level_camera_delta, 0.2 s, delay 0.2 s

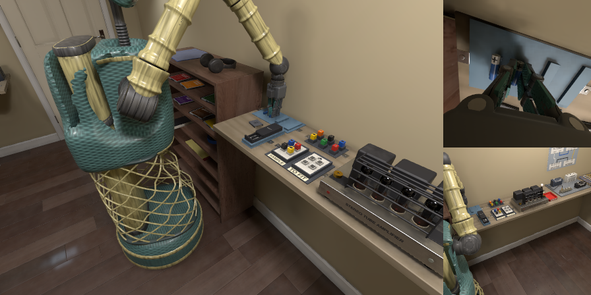R 253 526 1048, 0 100 0, 56 0 -83, 14. Base. Camera 548, -1 58 82, 100 2 0

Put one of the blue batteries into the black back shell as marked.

R500489499500500500498 B500500500
